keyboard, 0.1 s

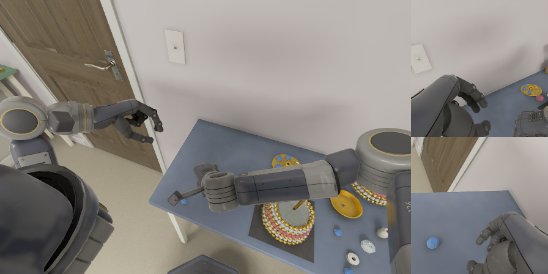R -10 574 266, 0 100 0, -28 0 96, 16, tips 15 25 124, 15 69 126, 7 43 74, -9 40 66, -21 39 59. L -133 345 305, 57 82 -4, -49 30 -82, 19, tips 15 -30 124, 24 -64 125, 6 -64 125, -10 -40 66, -21 -40 59. Base. Camera 628, 0 76 65, 100 0 0

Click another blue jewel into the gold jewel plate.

R> a18 s7 q4
